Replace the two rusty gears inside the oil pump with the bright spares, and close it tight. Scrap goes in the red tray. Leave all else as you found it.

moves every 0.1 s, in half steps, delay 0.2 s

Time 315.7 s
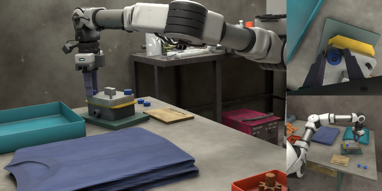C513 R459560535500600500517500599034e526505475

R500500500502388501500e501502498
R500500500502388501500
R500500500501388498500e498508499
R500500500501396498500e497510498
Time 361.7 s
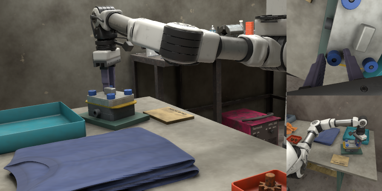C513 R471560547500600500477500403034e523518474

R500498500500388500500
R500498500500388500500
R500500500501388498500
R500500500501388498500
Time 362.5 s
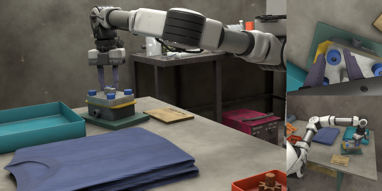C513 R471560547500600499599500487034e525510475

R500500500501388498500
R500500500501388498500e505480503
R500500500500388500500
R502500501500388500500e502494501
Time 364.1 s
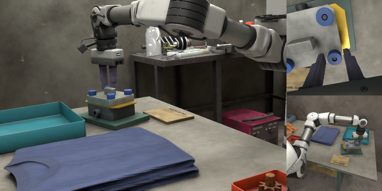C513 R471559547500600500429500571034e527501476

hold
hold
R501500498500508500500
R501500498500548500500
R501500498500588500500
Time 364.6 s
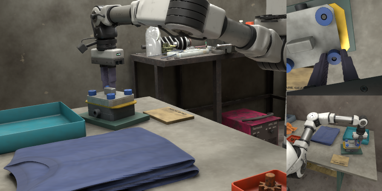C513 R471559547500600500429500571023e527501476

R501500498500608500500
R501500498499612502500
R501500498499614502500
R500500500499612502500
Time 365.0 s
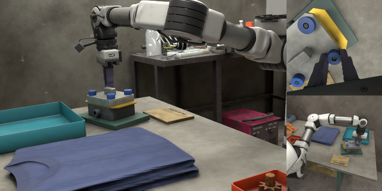C513 R471559547500600500476500597023e526505475

R500500500498612499500
R500500500497612501500
R501500498499612502500
R501500498499612502500
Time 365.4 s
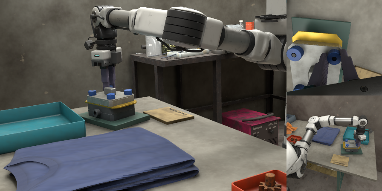C513 R471559547500600500556500583023e525510474

R501500498499612502500
R500500500499612502500e492526502
R500500500499614502500
R501500498499614502500
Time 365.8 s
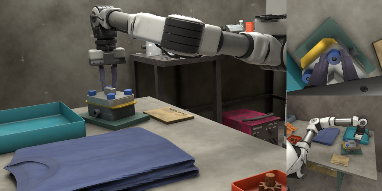C513 R471559547500600500599500515023e524514474

R501500498499612502500e504494498
R501500498499612502500e507482497
R501500498499612502500
R501500498499612502500
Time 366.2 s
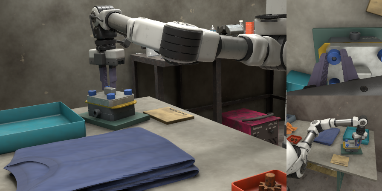C513 R471559547500600500577500436023e523517474

R501500498499612502500
R503500499499604502511e502502497
R503500499500566500500
R501500498500524500500
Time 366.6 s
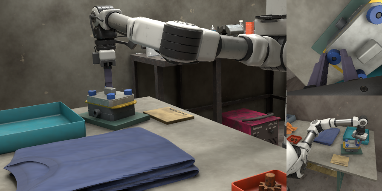C513 R471560547500600500505500400023e523518475

R501500498500504500500
hold
hold
hold
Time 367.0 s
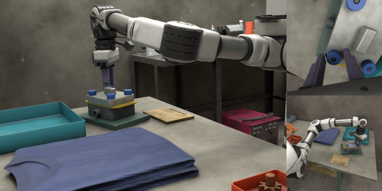C513 R471559547500600500475500403034e523517474

hold
R500500500500454500500
R500500500500408500500
R500500500500388500500
R500500500501388498500
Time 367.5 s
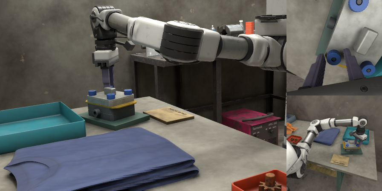C513 R471560547500600500488500401034e523517474

R500500500501388498500
R500500500501388498500
R500500500500388500500
R502500501500388500500
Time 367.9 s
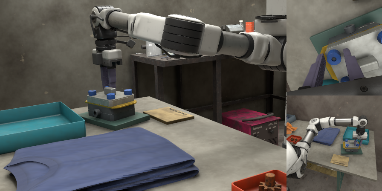C513 R471560547500600500565500424034e524513474

R500500500500388500500
R500500500503388499500
R500500500503388499500
R500500500500388500500
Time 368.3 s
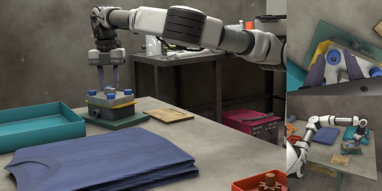C513 R471560547500600500600500497034e525508475

R500500500500388500500
R500500500500388500500e502492501
R500500500501388498500
R500500500501388498500e502496501
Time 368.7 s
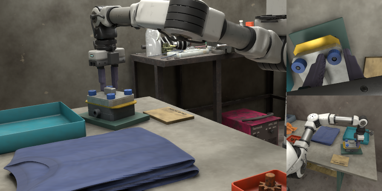C513 R471560547500600500569500572034e527503475

R500498500500388500500e498508499
R500500500500388500500
R500502500500388500500e498504499
R500500500500388500500e498506499
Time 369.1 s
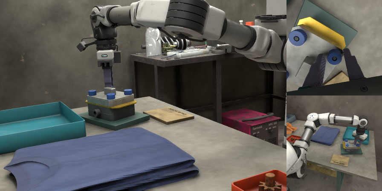C513 R471559547500600500493500600034e527503475

R500500500501388498500
R500498500500396500500e502492501
R500498500500434500500
R500502500500476500500
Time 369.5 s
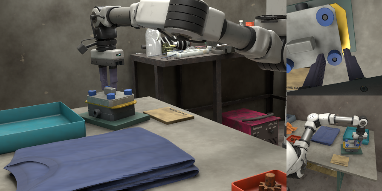C513 R471560547500600500421500562034e527502476

R500502500500496500500
R500500500500500500466
hold
R500500500
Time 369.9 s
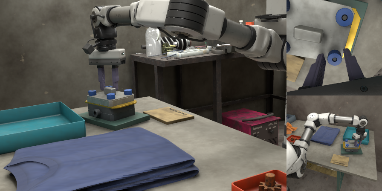C513 R471560547500600500407500536034e527502476

hold
hold
hold
R502500501500508500500
R502500501500546500500
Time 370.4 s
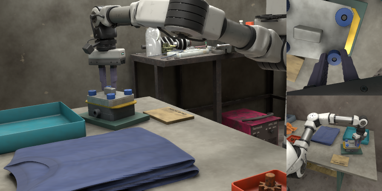C513 R471560547500600500407500536023e527502476

R502500501500588500500
R503500499500608500500
R503500499499614502500
R503500499499614502500
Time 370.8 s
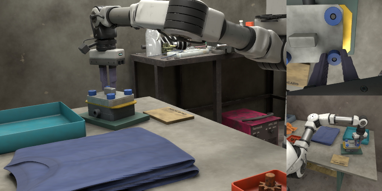C513 R471560547500600500423500564023e526504475

R503500499500614500500e492530497
R503500499500614500500
R501500498500614500500
R501500498498614499500
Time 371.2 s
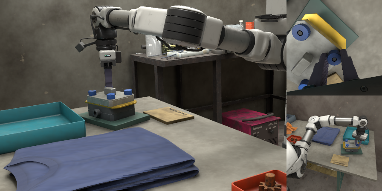C513 R471560547500600500496500600023e525510474

R501500498499614502500
R501500498499614502500
R501500498497612501500
R501500498497612501500
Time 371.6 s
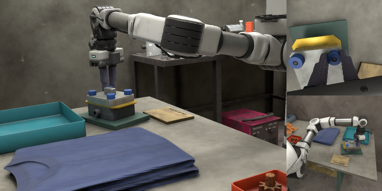C513 R471560547500600501572500570023e524514474

R501500498499612502500
R501500498499612502500e500498500
R501500498499612502500e504490498
R501500498499612502500
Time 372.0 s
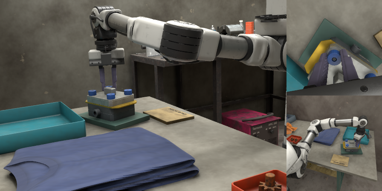C513 R471560547500600500600500494023e523517474

R499500497499612502500
R499500497499612502500
R501500498499612502500e504490498
R501500498499612502500
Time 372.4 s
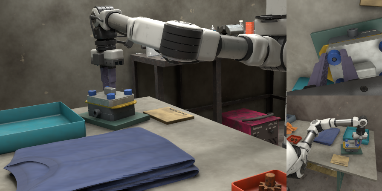C513 R471560547501600500563500422023e523517475

R501500498499606502511
R501500498499566502500
R501500498500524500500
hold
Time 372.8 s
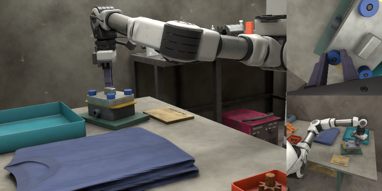C513 R471560547500600500486500401023e523517474

hold
hold
hold
hold
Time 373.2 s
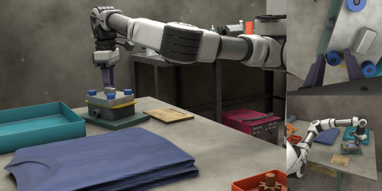C513 R471560547500600500476500403034e523518474

R500500500500454500500
R500500500500408500500
R500500500500390500500
R500500500500388500500
R500500500501388498500e508472498
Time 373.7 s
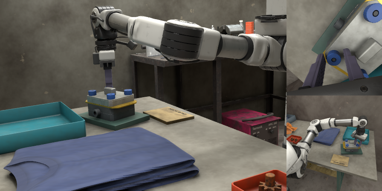C513 R471560547500600500519500402034e523516474

R500500500503388499500
R498500499500388500500
R499500502500388500500
R499500502500388500500
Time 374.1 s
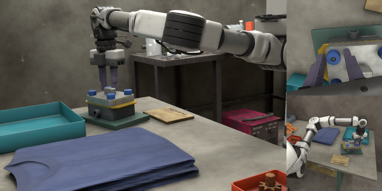C513 R471560546500600500585500448034e524511474

R502500501501388498500
R500500500503388499500
R500498500502388501500
R500500500500388500500
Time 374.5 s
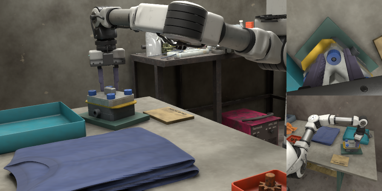C513 R471560547500600500596500528034e525506475

R500500500501388498500e500502500
R500500500500388500500e498506499
R500500500500388500500
R500498500500388500500e500500500
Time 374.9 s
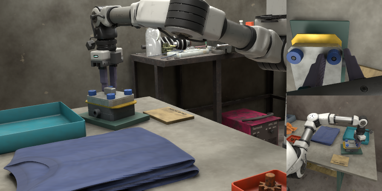C513 R471560547500600500544500590034e527503475

R500500500501388498500e498506499
R500502500501388498500e500500500
R500500500500388500500e498506499
R500500500500388500500
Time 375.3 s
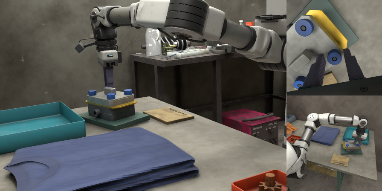C513 R471560547500600500463500593034e527503475

R500500500500394500500
R500498500500434500500
R500500500500476500500
hold
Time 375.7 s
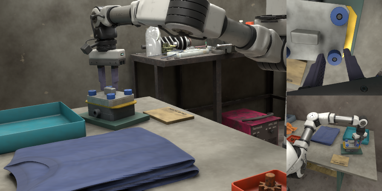C513 R471560547500600500408500540034e527501476

R500500500500500500466
hold
hold
hold
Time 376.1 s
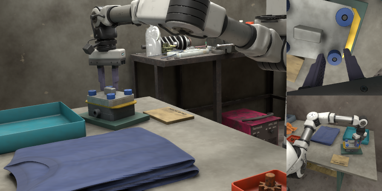C513 R471560547500600500407500536034e527500476

hold
hold
R500500500500508500500
R500500500500546500500
R501502498500588500500
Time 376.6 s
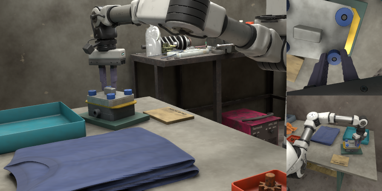C513 R471560547500600500407500536023e527500476

R501502498500608500500e491534492
R501502498500612500500
R501500498499612502500
R501500498499612502500
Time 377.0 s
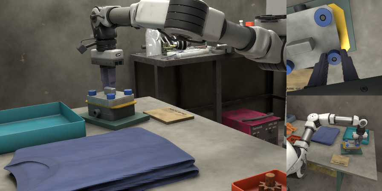C513 R471560547500600500439500579023e526504475

R501500498500612500500
R501500498500612500500
R501500498499612502500
R501500498499612502500
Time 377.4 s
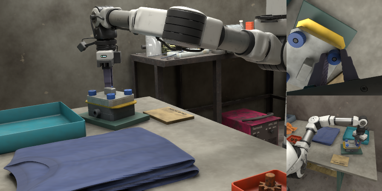C513 R471560547500600500517500599023e525510474

R501500498499612502500
R501500498497612501500
R501502498497612501500
R501502498499612502500
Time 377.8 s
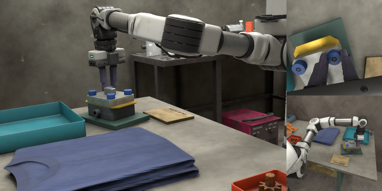C513 R471560547500600501584500554023e524514474

R501502498499612502500
R501502498499614502500e501502498
R501500498499614502500e504490498
R501500498499612502500
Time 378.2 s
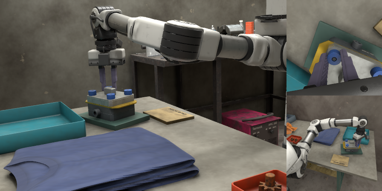C513 R471560547500600501596500474023e523517474

R501500498499612502500
R501500498499612502500
R501500498499612502500e500498500
R501500498499612502500e503486499
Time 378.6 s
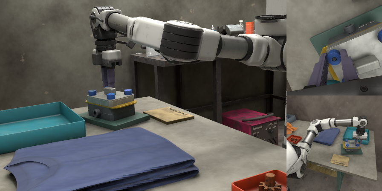C513 R471560547501600500545500411023e523517474

R501500498499612502500
R501500498499604502500
R501500498500568500500
R498500499500528500500
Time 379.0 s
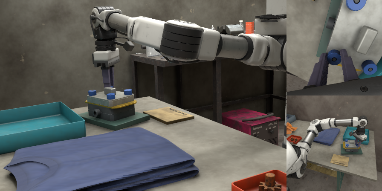C513 R471560547500600500465500406024e523517474

hold
hold
R498500499500514500500
R498500499500526500500
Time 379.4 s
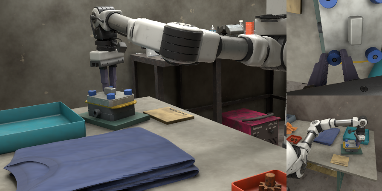C513 R471560547500600500438500421024e523518474

R500500500500520500500
hold
hold
R500500500500502500510
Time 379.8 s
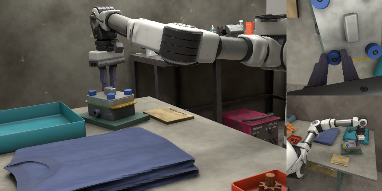C513 R471560547500600500430500429024e522518474

hold
hold
hold
R500496500
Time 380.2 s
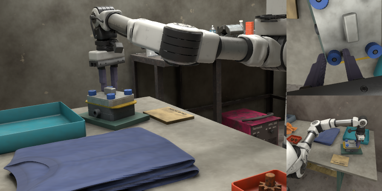C513 R471560547500600500429500430033e522518474

R500476500
R503454499500500500526
R519436496500498500500
R539432494500494500500
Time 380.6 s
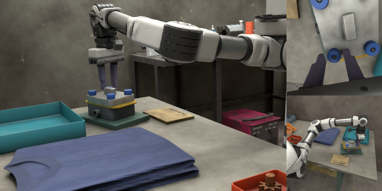C513 R471557547500600500429500430040e523517475

R562444492500494500500
R577460490500494500500
R587474486500494500500
R591480487500494500500
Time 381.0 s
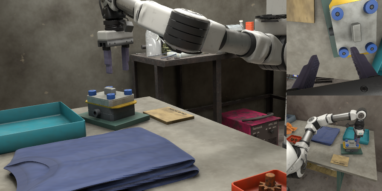C513 R481544545500600500431500427059e526511472

R591482487500494500500
R584484487499494497500
R569488489499494497500e529486476
R552492493e523488482
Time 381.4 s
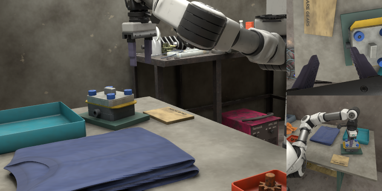C513 R500539542499600500435499424059e534508464

R528496497
hold
hold
hold
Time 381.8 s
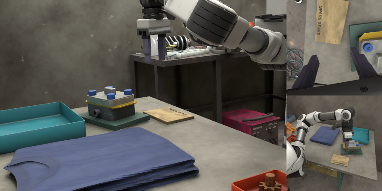C513 R509538541500600500436500423059e538506460

hold
hold
hold
hold
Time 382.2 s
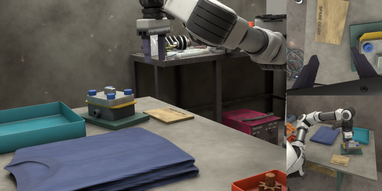C513 R509538541500600500436500423059e538506460

hold
hold
hold
hold
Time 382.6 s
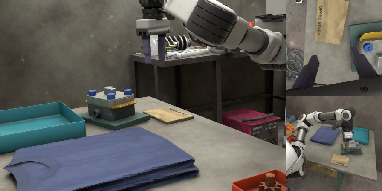C513 R509538541500600500436500423059e538506460

done
